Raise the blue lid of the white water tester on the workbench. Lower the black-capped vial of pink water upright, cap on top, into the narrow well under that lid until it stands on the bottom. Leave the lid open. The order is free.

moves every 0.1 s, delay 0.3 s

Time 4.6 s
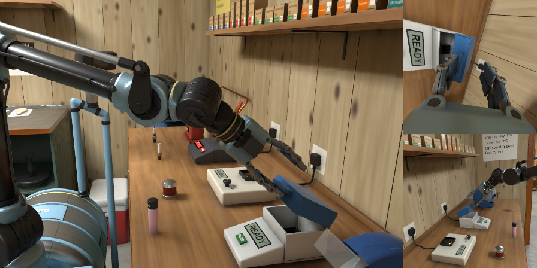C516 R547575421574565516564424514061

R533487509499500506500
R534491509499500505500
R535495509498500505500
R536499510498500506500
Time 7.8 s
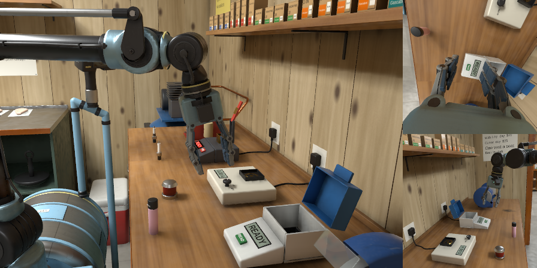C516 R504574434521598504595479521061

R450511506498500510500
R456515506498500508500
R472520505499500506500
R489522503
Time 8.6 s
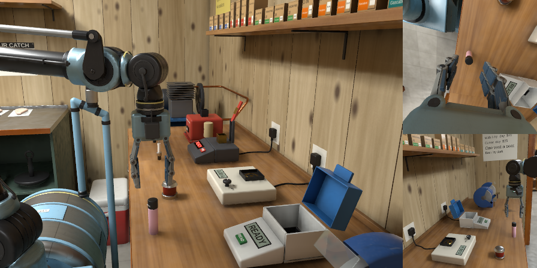C516 R471586437501600500598499521061

hold
hold
hold
R500504500
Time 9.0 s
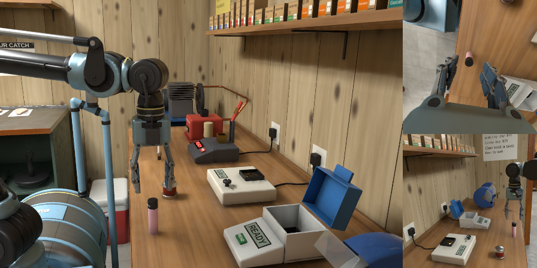C516 R471588437500600500598500521061

R500510499500500500495
R500517499
R500521500500500500487
R500524500
R500523501500500501496
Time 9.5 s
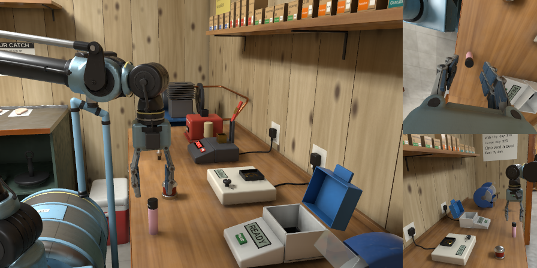C516 R471592437500600500598500522057

R500517501
R500511502
R500505502
R500501501
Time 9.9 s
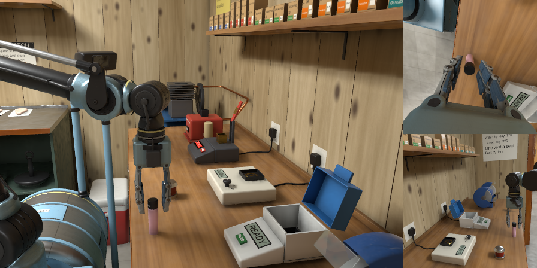C516 R471602436500600500598500522044

hold
R500499501499500500471
R500499502
hold
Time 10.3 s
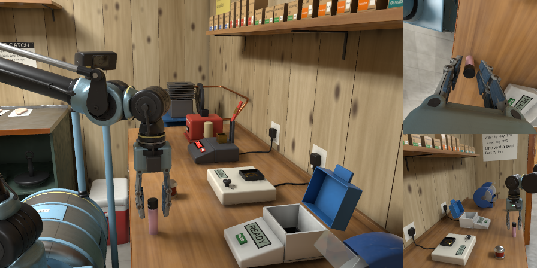C516 R471604436500600500598500522044

hold
hold
R500500501500500500492
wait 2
R500493501
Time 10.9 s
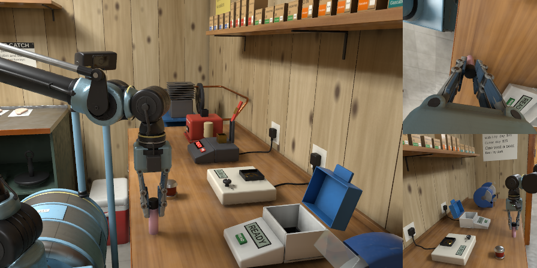C516 R471604436500600500598500522022

R500485501
R500472502
R501460502
R505452501
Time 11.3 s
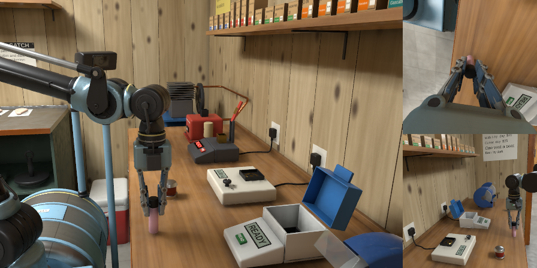C516 R471602436500600500598500522022

R512452499
R528465497
R544480495
R553492494500501500500
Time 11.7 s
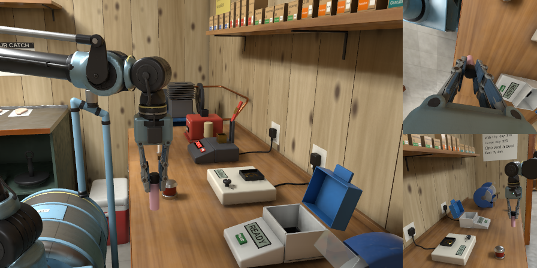C516 R473585436500600500598500522022

R554497493
R554499493500500499500
R554500493
R554500493
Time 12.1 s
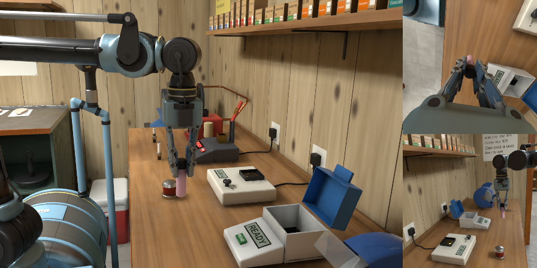C516 R492577433499600500598501521022

R554499493
R554499493
R554499493
R553499493
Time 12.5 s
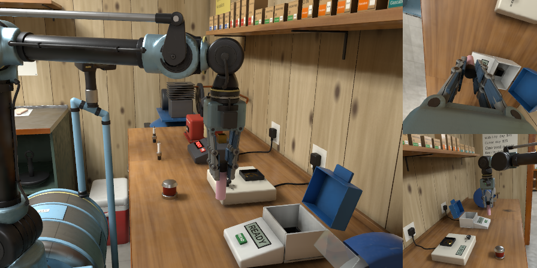C516 R515577429499600500598501521022

R553501494
R550506494500500498500
R543513495
R526520497
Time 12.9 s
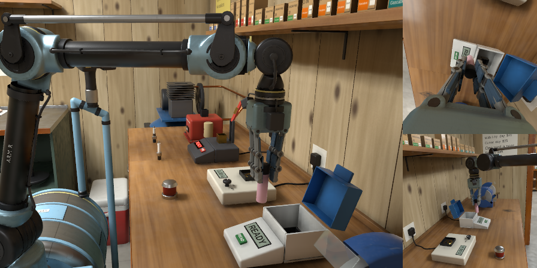C516 R539577425499600500598501521022

R510524500
R500519501
R499511501
R500504501
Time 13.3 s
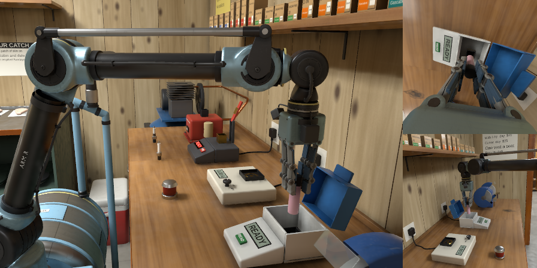C516 R554584423500600500598500521022

R500502501
hold
hold
hold
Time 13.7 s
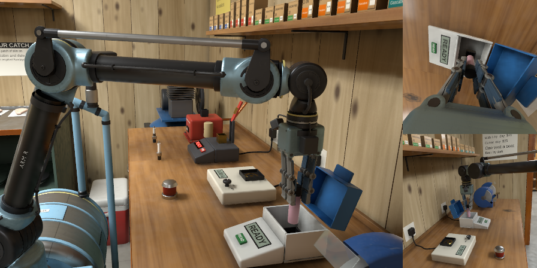C516 R554589423501600500598499521022

R500500501
R500502501
R500504501
R500505502
R500504502
R500504501
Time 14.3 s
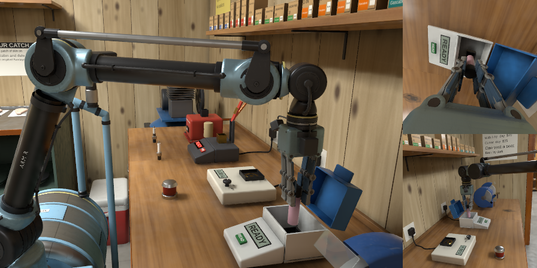C516 R554590423501600500598499521022

R500505501
R500505501
R500505501
R500505501
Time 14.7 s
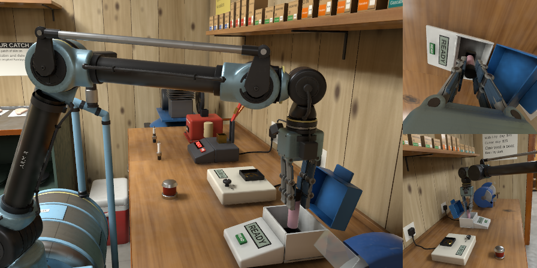C516 R554592423501600500598499521022

R500504501
R500504501
R500505501
R500505501
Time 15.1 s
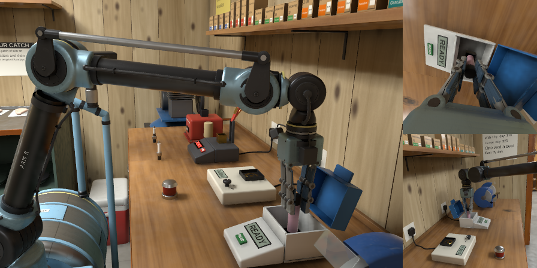C516 R554595423501600500598499521022

R500504501
R500504501
R500505501
R500505501
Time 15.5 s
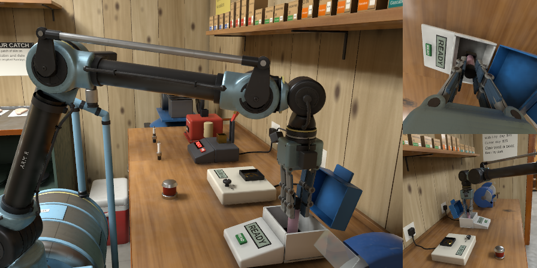C516 R554597423501600500598499521022

R499505501
R499505502
R500504502
R500504501
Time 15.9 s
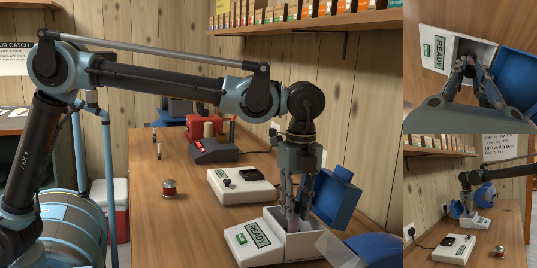C516 R554600423501600500598499521022

R500499501
hold
hold
hold
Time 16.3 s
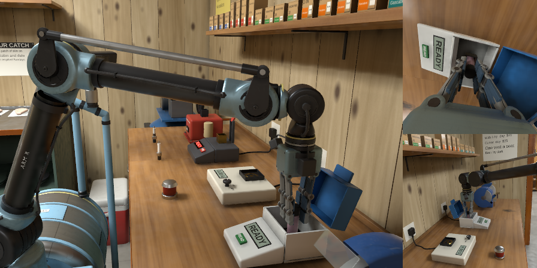C516 R554601423501600500598499521022

hold
hold
R500499501500500500522
hold
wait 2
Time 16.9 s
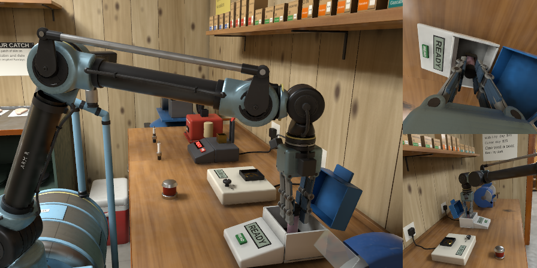C516 R554601423501600500598499521022

R500497501
R500492501
R500482501
R499470501
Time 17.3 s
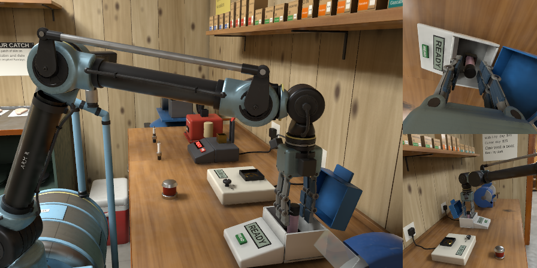C516 R554601423501600500598499521044

R495462500500500500509
R486458498
R477461496500500500521
R470468495
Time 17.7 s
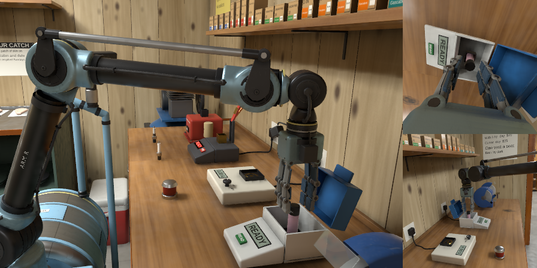C516 R554591423501600500598499521045

R472478495500500500506
R479486497
R489492499
hold
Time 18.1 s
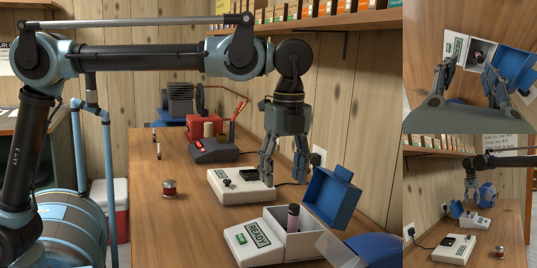C516 R544576421501600501598499521068

R499499501
hold
hold
hold
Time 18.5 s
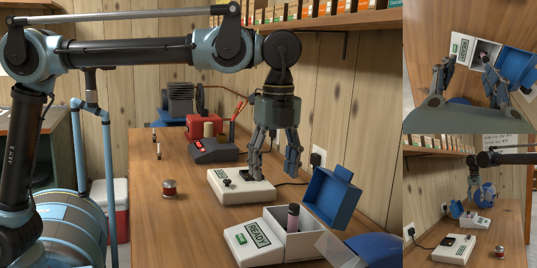C516 R540573420501600501598499521070

hold
hold
hold
hold
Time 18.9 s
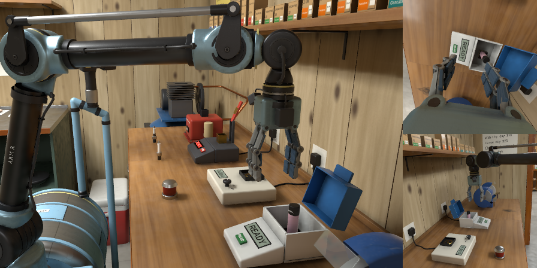C516 R539573420501600501598499521070

hold
hold
hold
hold
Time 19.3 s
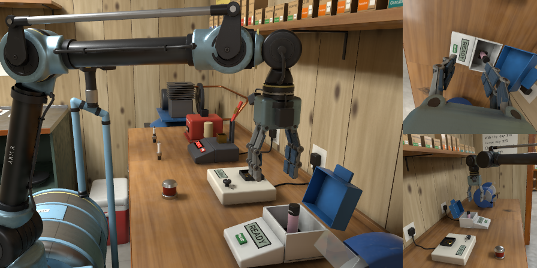C516 R539574420501600501598499521070

done
